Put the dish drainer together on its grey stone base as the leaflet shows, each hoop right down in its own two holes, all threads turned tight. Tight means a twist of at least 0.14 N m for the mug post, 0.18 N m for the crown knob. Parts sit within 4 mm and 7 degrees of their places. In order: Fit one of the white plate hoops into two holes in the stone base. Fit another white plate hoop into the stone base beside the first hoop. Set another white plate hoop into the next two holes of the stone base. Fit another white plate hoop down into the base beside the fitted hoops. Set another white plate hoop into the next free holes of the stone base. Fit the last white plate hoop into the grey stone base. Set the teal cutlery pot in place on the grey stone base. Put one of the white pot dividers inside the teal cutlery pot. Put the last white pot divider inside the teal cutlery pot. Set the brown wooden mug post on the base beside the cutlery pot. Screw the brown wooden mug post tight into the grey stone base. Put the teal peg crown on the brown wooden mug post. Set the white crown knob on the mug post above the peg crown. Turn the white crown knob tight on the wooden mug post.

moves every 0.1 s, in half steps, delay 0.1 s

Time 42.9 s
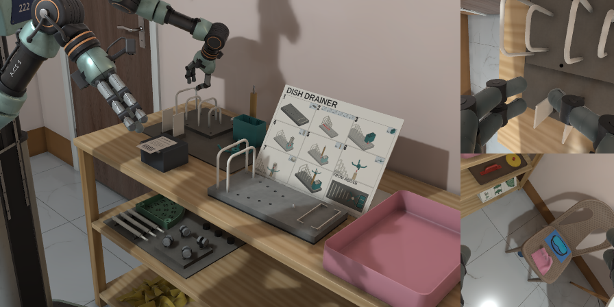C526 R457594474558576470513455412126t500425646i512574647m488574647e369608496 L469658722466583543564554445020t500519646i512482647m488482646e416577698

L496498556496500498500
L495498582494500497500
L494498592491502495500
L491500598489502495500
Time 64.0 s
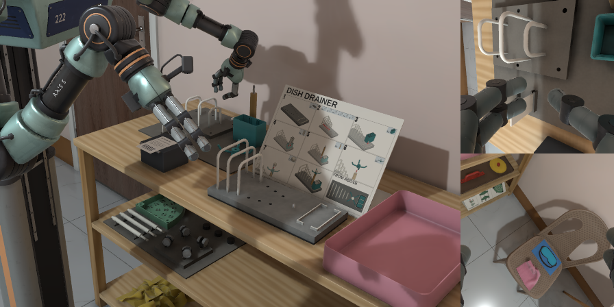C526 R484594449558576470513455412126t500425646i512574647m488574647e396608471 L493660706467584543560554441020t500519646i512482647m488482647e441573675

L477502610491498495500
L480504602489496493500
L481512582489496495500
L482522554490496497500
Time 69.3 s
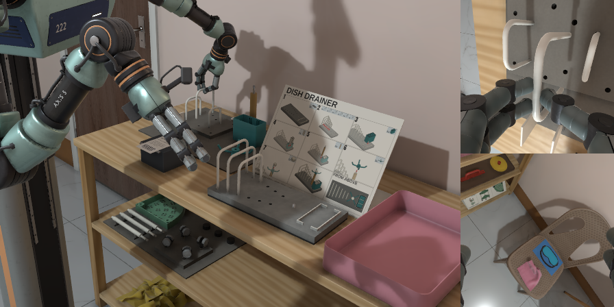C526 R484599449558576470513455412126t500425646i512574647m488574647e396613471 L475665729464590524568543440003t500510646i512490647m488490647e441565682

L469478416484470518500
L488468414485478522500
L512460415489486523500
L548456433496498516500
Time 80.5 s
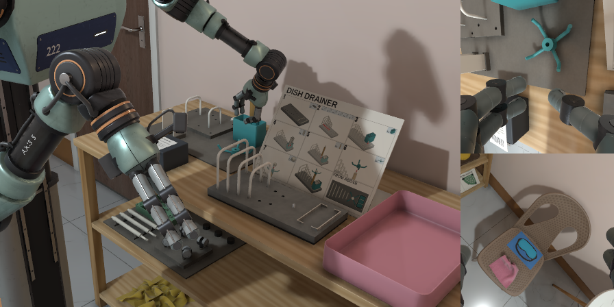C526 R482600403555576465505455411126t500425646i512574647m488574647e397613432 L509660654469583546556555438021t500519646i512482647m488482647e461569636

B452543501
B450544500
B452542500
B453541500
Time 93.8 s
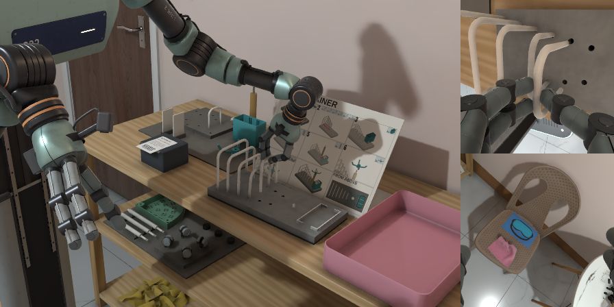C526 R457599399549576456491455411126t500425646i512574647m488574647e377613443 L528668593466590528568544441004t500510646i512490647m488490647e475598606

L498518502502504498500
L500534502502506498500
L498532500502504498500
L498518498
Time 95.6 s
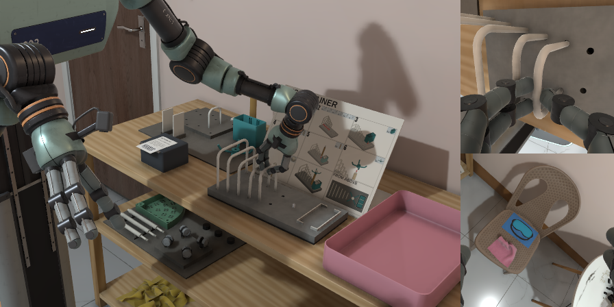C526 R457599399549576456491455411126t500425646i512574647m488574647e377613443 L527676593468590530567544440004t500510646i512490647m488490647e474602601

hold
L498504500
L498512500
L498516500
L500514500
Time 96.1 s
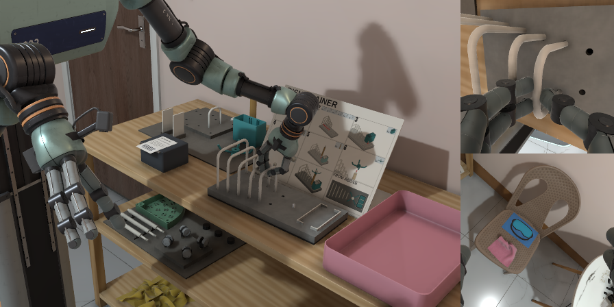C526 R457599399549576456491455411126t500425646i512574647m488574647e377613443 L527678593468590530567544440004t500510646i512490647m488490647e474602600

L498508500
L498502500
hold
hold
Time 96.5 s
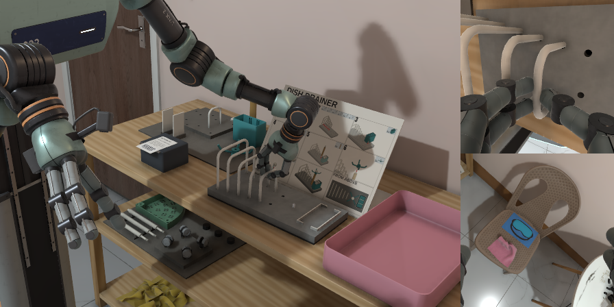C526 R457599399549576456491455411126t500425646i512574647m488574647e377613443 L527680593468590530567544440004t500510646i512490647m488490647e474603599

Lt500493497i500505498m500506498
Lt500498499i500502499m500502499
Lt500501500i500499500m500499500
Lt500502500i500498500m500498500
Lt500503500i500497500m500497500
Lt500504500i500496500m500496500
Lt500506500i500494500m500494500
hold
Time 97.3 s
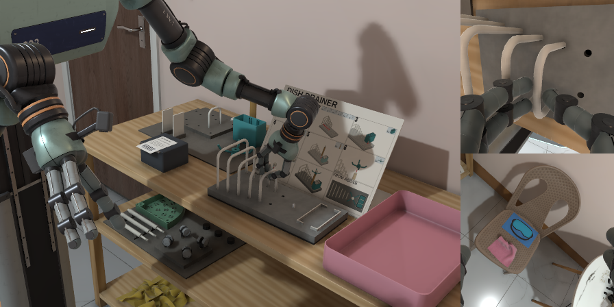C526 R457599399549576456491455411126t500425646i512574647m488574647e377613443 L527680593468590530567544440010t500514646i512487647m488487647e474603599

hold
hold
L498494500
L505474493
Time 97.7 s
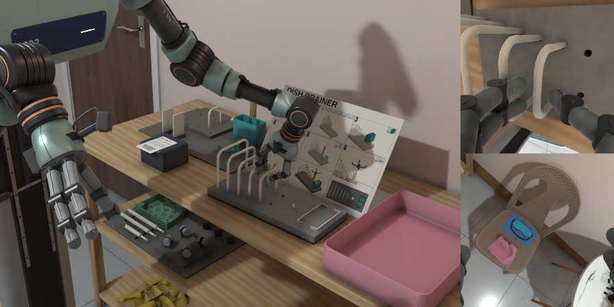C526 R457599399549576456491455411126t500425646i512574647m488574647e377613443 L527680593468590530567544440020t500519646i512482647m488482647e474603599

L516452484
L525436471497502494500
L529432457493504487500t500495500i500506500m500505500
L533442439490506483500t500494500m500506500
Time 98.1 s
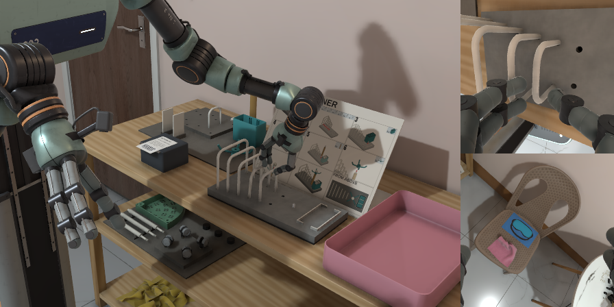C526 R457599399549576456491455411126t500425646i512574647m488574647e377613443 L531672589470591529568542439020t500519646i512482647m488482647e476601600

L539454424488508481500t500494500i500507500m500506500
L534470427492506485500t500498499i500503499m500502499
L527482443495502489500t500495498i500505498m500504498
L514490467499500494500t500499500i500502500m500501500
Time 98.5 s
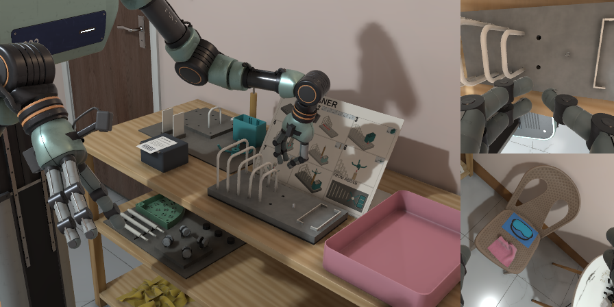C526 R457599399549576456491455411126t500425646i512574647m488574647e377613443 L539662575483596524569529433008t500513646i512488647m488488647e478602596

L503496490t500496499i500503499m500503499
Lt500495498i500504498m500504499
Lt500492497i500506498m500506498
Li500505498
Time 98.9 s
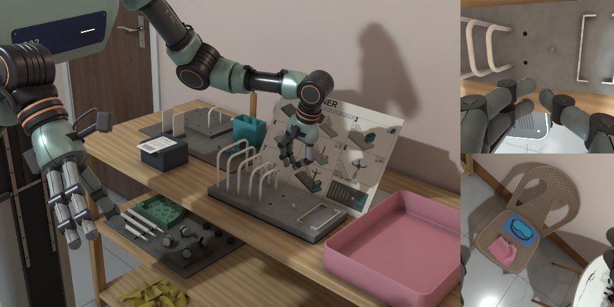C526 R457599399549576456491455411126t500425646i512574647m488574647e377613443 L541661571486596523570527433001t500509644i512492646m488491646e478603593

hold
Lt500506503i500496502m500497502 B498502501
B490510504
B479521508
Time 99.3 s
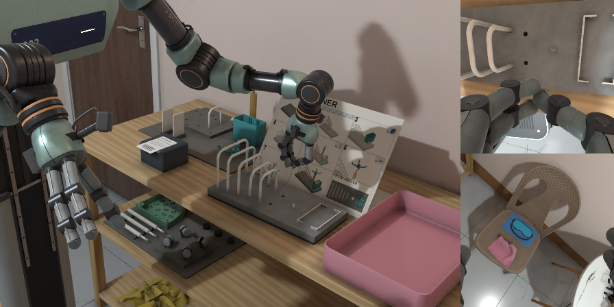C526 R457599399549576456491455411126t500425646i512574647m488574647e377613443 L541661571486596523570527433000t500505643i512495645m488494645e478603593

B468531511
Lm500499500 B462537513
Li500499500 B458540515
B458540515
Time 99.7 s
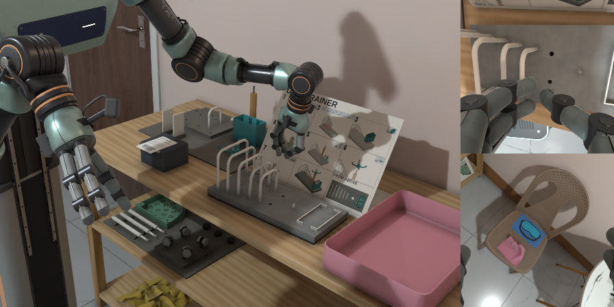C526 R457599417550576458493455411126t500425646i512574647m488574647e376613459 L536661591485596523572527436002t500511646i512491647m488491647e472603613

L501498492 B461537514
B470530512
B479521509
B490510504
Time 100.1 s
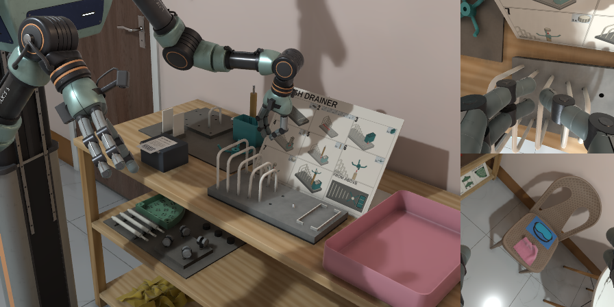C526 R456599444552575460497454411126t500425646i512574647m488574647e374613481 L528661621484596522574526438003t500511646i512490647m488491646e464603637

hold
hold
hold
hold
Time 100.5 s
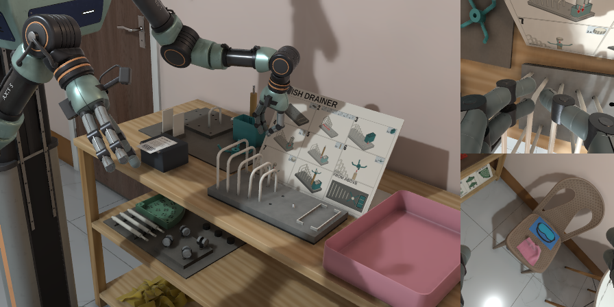C526 R457599446552576460498455411126t500425646i512574647m488574647e373613484 L527661624484596522575527439003t500511646i512490647m488491646e463603641

hold
hold
hold
hold
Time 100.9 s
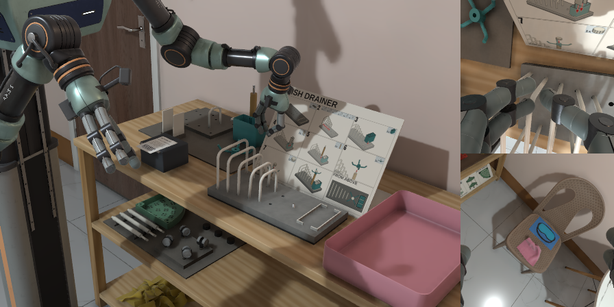C526 R457599447552575460498455411126t500425646i512574647m488574647e374613484 L527661625484596522575527439003t500511646i512490647m488491646e463603642

hold
L503500470496500498500
L507502440494502497500
L510504417492502499500
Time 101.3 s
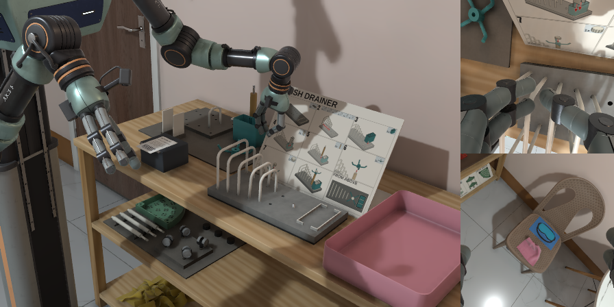C526 R457599446552576460498455411126t500425646i512574647m488574647e374613484 L528661622484596521575526439003t500511646i512490647m488491646e463603640

L509508406492502501500
L503516418497502506500
L495522437501502510500
L494516467
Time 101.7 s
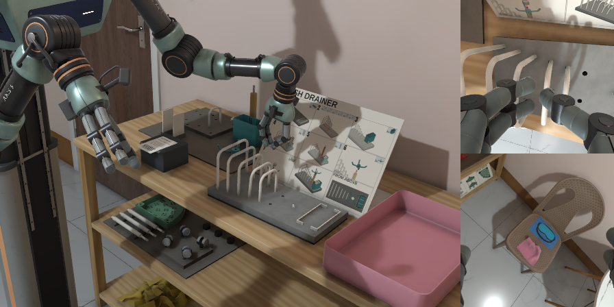C526 R457599447552576460498455411126t500425646i512574647m488574647e374613484 L530664604483597517573524437003t500511646i512490647m488491646e466606624

L495504489
hold
hold
hold
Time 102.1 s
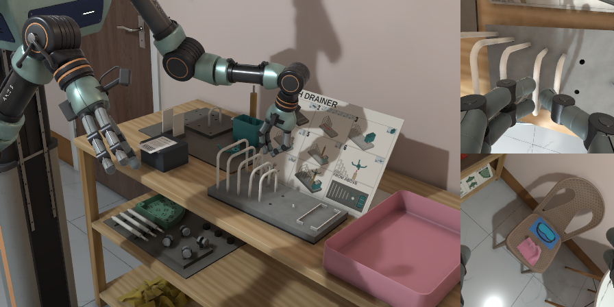C526 R457599447552576460498455411126t500425646i512574647m488574647e374613484 L529666600480596518572527436003t500511646i512490647m488491646e467606619

hold
L500500500
L500500502
hold
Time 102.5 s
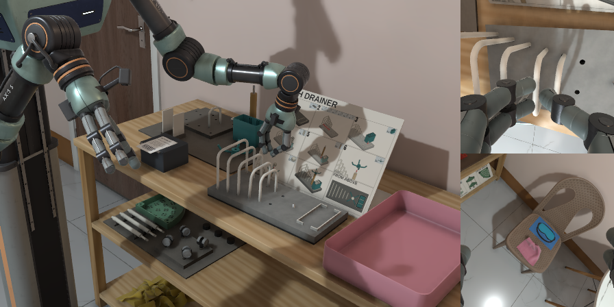C526 R457599446552576460498455411126t500425646i512574647m488574647e374613484 L529666600480596518572527436003t500511646i512490647m488491646e467606619

hold
hold
hold
L485508494496500496500
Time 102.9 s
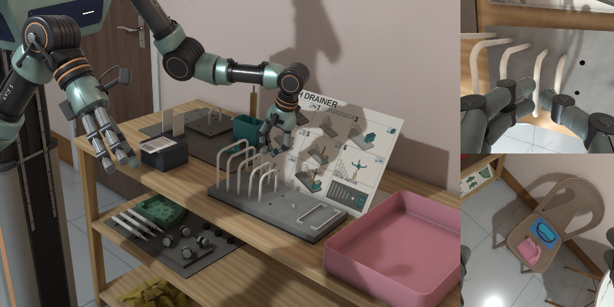C526 R457599447552576460498455411126t500425646i512574647m488574647e374613484 L529666600480596518572527436003t500511646i512490647m488491646e467606620

L471520491495500493500
L469524490493500493500
L477518491494500495500
L486516496496500498500
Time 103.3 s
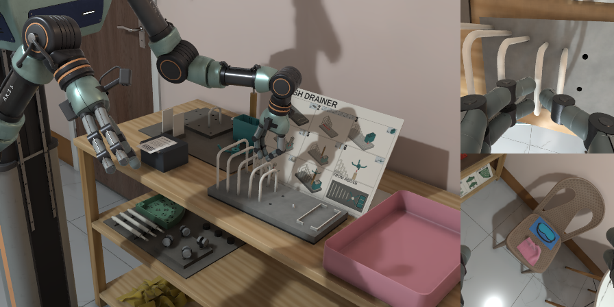C526 R457599447552576460498455411126t500425646i512574647m488574647e374613484 L525670598484598515573522436003t500511646i512490647m488491646e462609622

L494516499
L498516502
L498514500
L496508504
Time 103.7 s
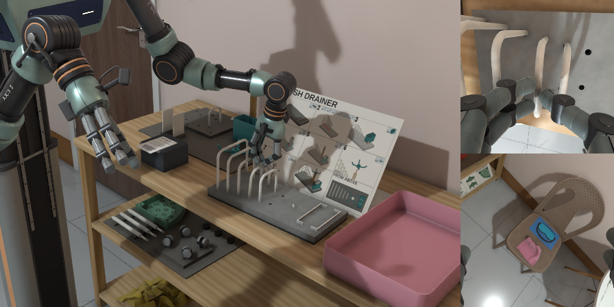C526 R457599447552576460498455411126t500425646i512574647m488574647e374613484 L523674598485598513574520435003t500511646i512490647m488491646e460609622

L491502505
R496498502 L491498507
L491496507
hold
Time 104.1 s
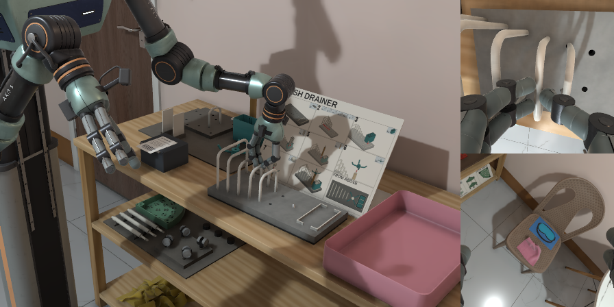C526 R457599447552576460498455411126t500425646i512574647m488574647e374613484 L522675599485598513574520435003t500511646i512490647m488491646e459610623

L496496504
L498488502
L500478502
L504472504
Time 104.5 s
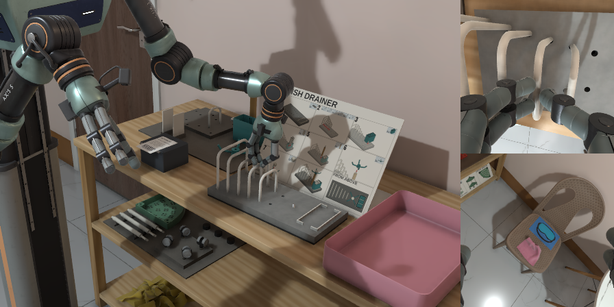C526 R457599447552576460498455411126t500425646i512574647m488574647e374613484 L522674599485598513574520435003t500511646i512490647m488491646e458610624

L511470507
L521470512
L526472515
L517482510
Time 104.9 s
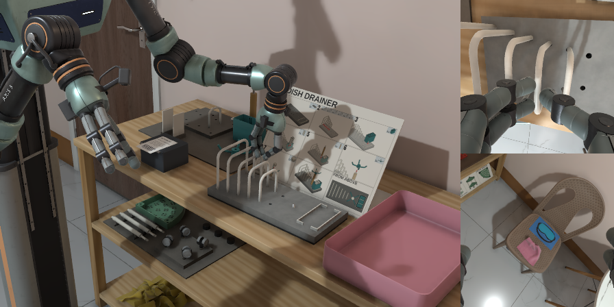C526 R456599447552576460498455411126t500425646i512574647m488574647e374613484 L525668601485598513574520435003t500511646i512490647m488491646e461609625

L504492504
L498496502
hold
hold
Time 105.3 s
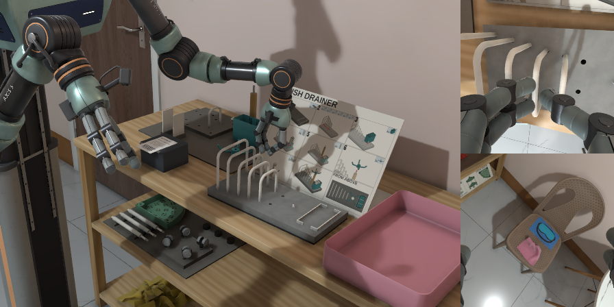C526 R457599447552576460498455411126t500425646i512574647m488574647e374613484 L527666602485598513574520435003t500511646i512490647m488491646e463607626

hold
L495494530506504497500t500508500i500492500m500492500
L491490561511506493500m500491500
L484486587515508494500t500507500
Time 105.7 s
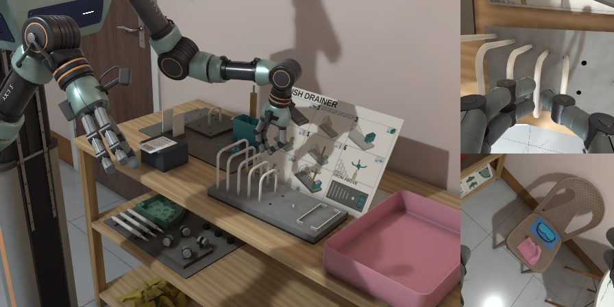C526 R457599446552576460498455411126t500425646i512574647m488574647e374613484 L527666604486598515573521435006t500512646i512489647m488490646e462607627

L480482600519508494500i500496500
L476480606521508496500
L474480606522506501500
L472486602522504504500
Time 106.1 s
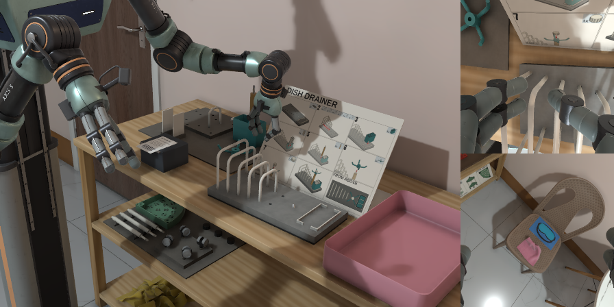C526 R456599447552576460498455411126t500425646i512574647m488574647e373613484 L523662625491596528570526434020t500519646i512482647m488482647e457605643

L472490603519504506500
L472494603517504508500
L472500605517502512500
L470506605513502514500
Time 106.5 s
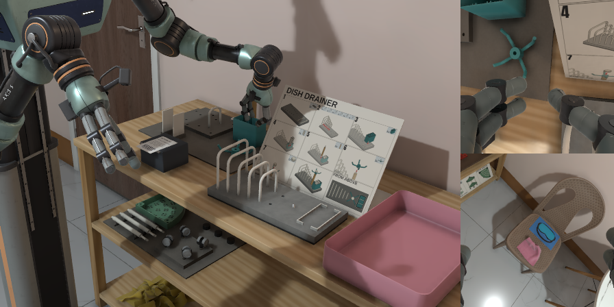C526 R457599447552576460498455411126t500425646i512574647m488574647e374613484 L518660647489590542567538436020t500519646i512482647m488482647e454598658

L472510605509502511500
L472514605507500511500
L472518605503498510500
L472518603501498510500
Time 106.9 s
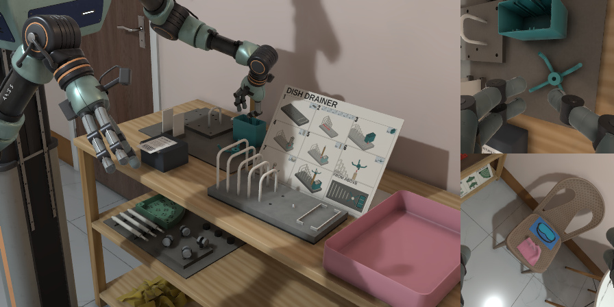C526 R457599447552576460498455411126t500425646i512574647m488574647e374613484 L512663670481586548562548439020t500519646i512482647m488482647e453589669

L472516603499498510500
L470512603495498507500
L472506603493496505500
L472500605494496503500
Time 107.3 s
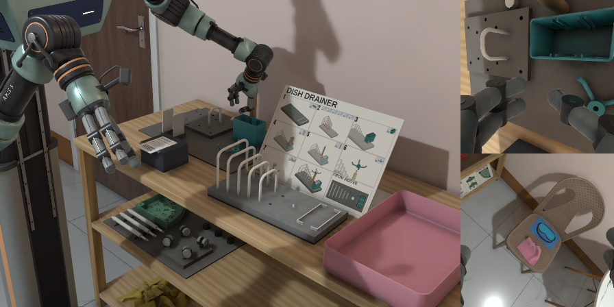C526 R457599447552576460498455411126t500425646i512574647m488574647e374613484 L506667692474584547559552439020t500519646i512482647m488482647e453580677

L472496605492494501500
L470494605488492501500
L469498599486492500500
L469510581486494498500
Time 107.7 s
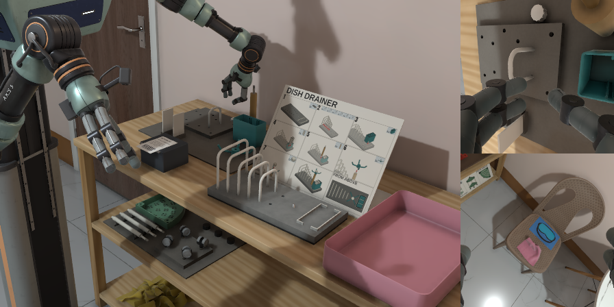C526 R457599447552576460498455411126t500425646i512574647m488574647e374613484 L501667715470587540561549438020t500519646i512482647m488482647e454571681

L472520555488494499500
L479516526
L491506507498500500500
hold
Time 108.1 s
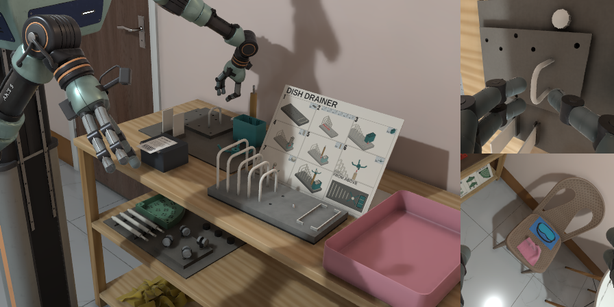C526 R457599447552576460498455411126t500425646i512574647m488574647e374613484 L495671728469590530564544437020t500519646i512482647m488482647e455574679

hold
hold
L496498500
L486506498
L470520495500500498500
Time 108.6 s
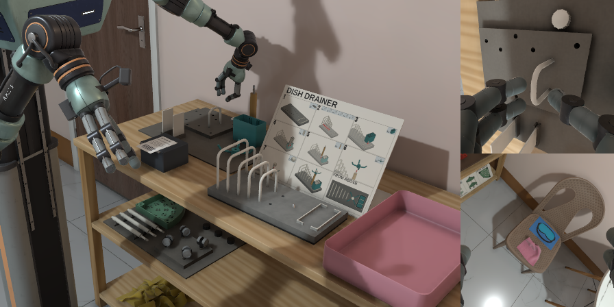C526 R457599447552576460498455411126t500425646i512574647m488574647e374613484 L495671728469590531564544437020t500519646i512482647m488482647e455574679

L462532496
L464536498
L471536505
L479536508
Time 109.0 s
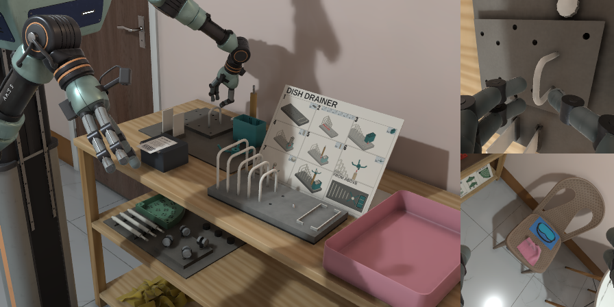C526 R457599447552576460498455411126t500425646i512574647m488574647e374613484 L489677727469590531564543437020t500519646i512482647m488482647e451576680

L487526507
L494510503
hold
hold
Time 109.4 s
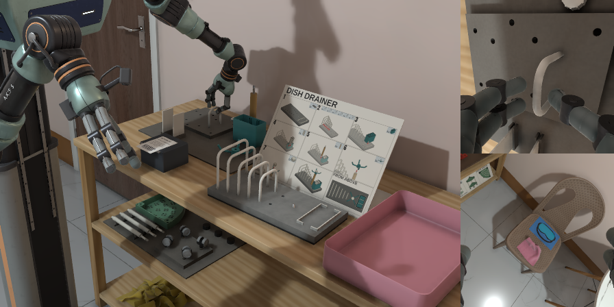C526 R457599447552576460498455411126t500425646i512574647m488574647e374613484 L486683729469590530564543437020t500519646i512482647m488482647e452582676

Lt500494500i500505500m500505500
hold
Lt500494500i500505500m500505500
Lt500494500i500505500m500505500
